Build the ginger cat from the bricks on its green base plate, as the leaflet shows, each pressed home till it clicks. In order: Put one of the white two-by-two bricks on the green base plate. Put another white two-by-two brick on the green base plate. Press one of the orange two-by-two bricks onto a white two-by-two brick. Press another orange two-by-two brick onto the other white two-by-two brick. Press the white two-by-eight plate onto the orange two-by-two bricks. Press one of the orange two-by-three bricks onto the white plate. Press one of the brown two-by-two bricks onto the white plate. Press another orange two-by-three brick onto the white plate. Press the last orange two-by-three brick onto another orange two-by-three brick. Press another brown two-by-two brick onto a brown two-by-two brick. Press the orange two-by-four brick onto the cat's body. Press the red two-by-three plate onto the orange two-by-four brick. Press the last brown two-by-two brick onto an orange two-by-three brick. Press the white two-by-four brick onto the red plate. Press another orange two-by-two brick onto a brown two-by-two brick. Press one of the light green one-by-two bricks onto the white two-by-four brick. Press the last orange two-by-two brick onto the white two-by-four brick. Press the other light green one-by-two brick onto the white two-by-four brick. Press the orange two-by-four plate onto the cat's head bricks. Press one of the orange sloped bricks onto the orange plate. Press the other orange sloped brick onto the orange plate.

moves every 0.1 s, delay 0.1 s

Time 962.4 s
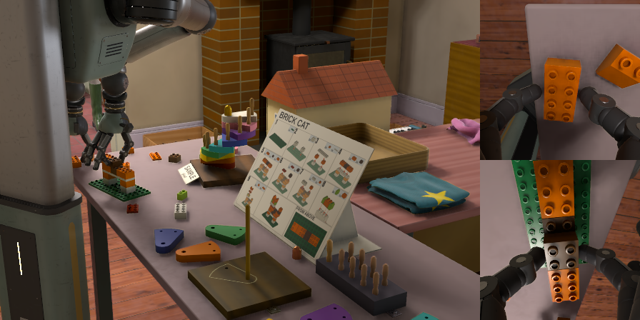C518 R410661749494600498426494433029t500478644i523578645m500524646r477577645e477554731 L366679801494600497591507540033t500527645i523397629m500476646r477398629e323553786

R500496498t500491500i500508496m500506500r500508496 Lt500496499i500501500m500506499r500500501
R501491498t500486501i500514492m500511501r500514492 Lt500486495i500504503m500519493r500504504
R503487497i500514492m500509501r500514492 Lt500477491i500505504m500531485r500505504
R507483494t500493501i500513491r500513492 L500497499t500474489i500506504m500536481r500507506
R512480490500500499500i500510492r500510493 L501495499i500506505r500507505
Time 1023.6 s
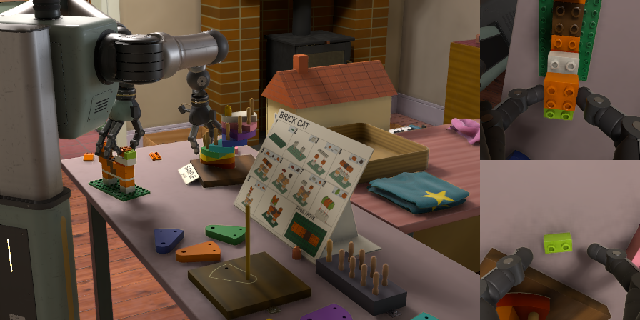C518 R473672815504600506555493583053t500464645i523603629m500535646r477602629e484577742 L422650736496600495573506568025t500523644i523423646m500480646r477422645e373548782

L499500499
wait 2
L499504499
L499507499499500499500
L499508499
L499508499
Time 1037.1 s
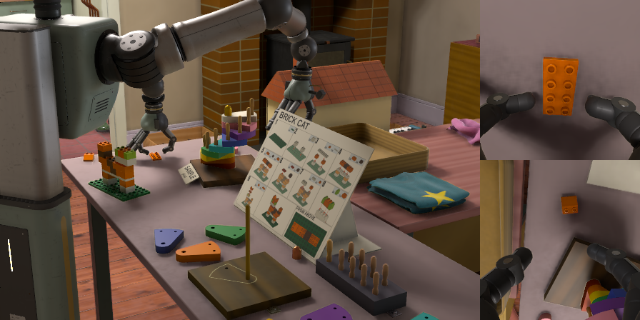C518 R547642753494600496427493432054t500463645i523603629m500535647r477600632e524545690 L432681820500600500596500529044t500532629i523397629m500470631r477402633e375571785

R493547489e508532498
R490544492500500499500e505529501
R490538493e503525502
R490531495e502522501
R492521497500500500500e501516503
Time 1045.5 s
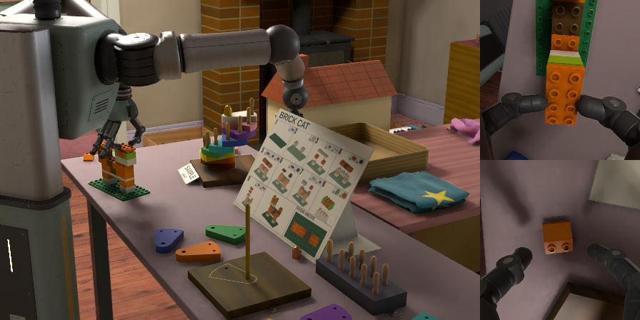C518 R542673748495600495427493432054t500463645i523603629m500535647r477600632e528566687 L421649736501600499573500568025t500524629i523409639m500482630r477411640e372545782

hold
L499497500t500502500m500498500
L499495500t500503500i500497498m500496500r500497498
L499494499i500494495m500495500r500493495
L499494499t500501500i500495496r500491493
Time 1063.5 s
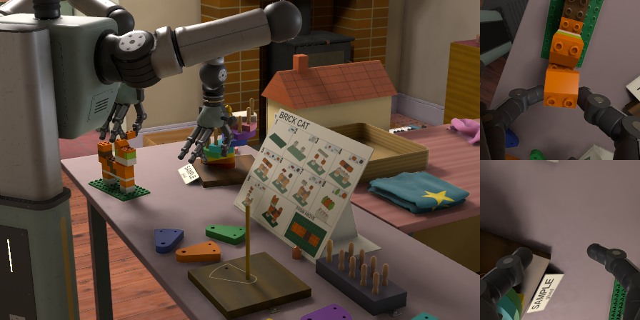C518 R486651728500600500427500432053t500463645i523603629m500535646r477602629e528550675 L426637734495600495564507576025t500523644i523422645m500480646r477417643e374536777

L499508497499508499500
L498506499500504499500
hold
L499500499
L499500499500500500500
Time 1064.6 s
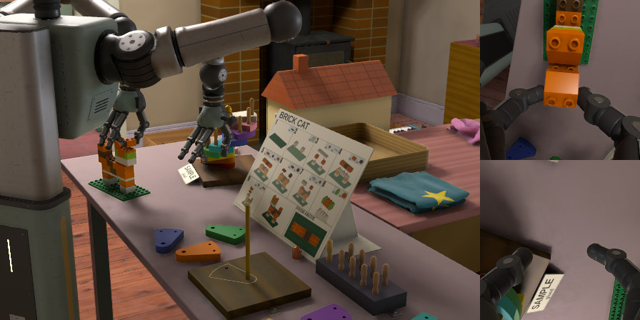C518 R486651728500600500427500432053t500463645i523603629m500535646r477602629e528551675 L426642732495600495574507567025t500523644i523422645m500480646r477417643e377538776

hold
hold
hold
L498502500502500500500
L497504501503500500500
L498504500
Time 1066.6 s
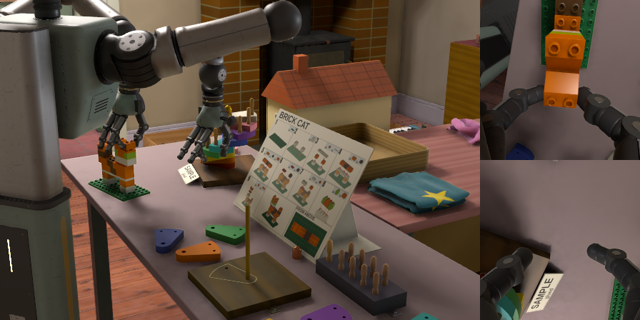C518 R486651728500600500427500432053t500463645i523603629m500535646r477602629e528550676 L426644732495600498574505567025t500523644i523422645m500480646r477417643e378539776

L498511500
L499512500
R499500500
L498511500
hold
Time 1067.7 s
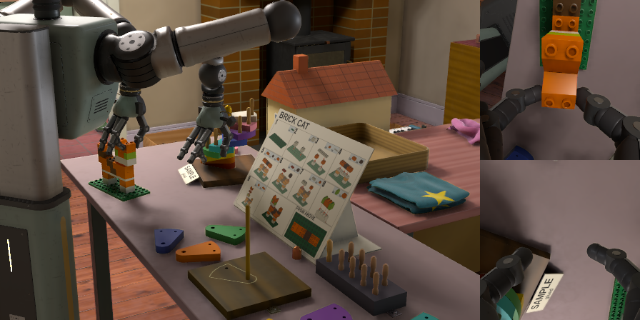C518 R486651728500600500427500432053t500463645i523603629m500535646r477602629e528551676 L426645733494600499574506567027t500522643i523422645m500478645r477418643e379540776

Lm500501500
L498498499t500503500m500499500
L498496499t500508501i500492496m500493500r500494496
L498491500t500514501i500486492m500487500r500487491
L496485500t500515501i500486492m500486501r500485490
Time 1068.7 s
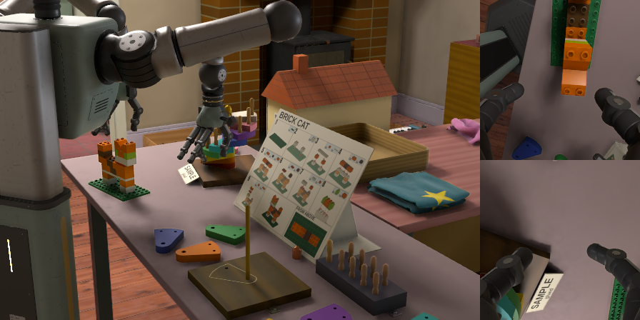C518 R486651728500600500427500432053t500463645i523603629m500535646r477602629e528550676 L419631732494600499574505567071t500545645i523400631m500456647r477403634e371531776

L477481497
L482486498501499501500
L487491499r500496496
L492495499500500500500
L495497499r500496497
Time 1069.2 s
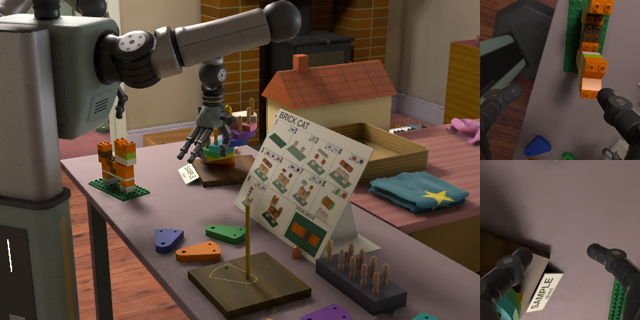C518 R486651728500600500427500432053t500463645i523603629m500535646r477602629e528551676 L410623731494600499574505567074t500547645i523398630m500455647r477400632e361526777

Lr500497498
Lr500496497
Lr500499499
hold
hold
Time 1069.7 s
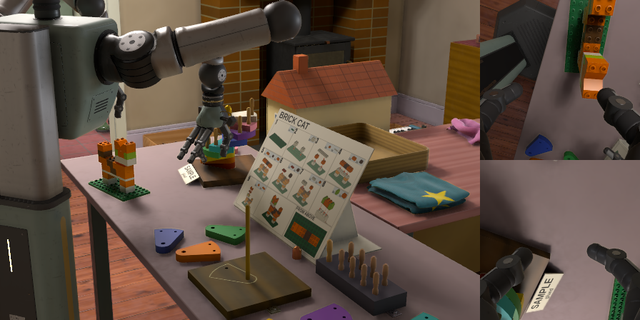C518 R486651728500600500427500432053t500463645i523603629m500535646r477602629e528551676 L409623731494600499574505567074t500547645i523398630m500455647r477398629e360525777

hold
hold
hold
hold
hold
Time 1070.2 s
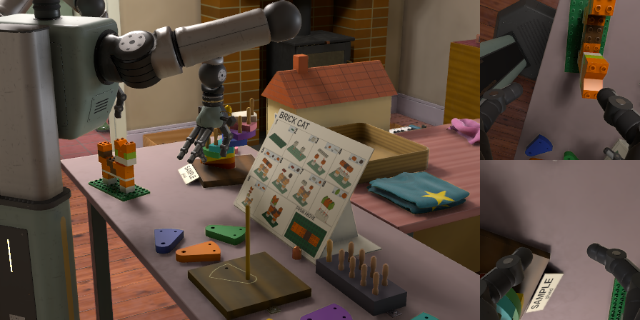C518 R486651728500600500427500432053t500463645i523603629m500535646r477602629e528551676 L409623731494600499574505567074t500547645i523398630m500455647r477398629e360525777

done
